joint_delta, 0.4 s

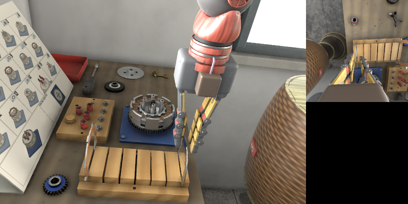R joints -26 4 33 116 0 27 -77, 402 179 944, 0 0 -100, 98 22 0, 18. Torso joints 261. Base. Camera 432 551 1256, 11 -83 -55, -97 -20 12

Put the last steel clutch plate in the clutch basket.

R500501501500500498500482 T501 B500500500
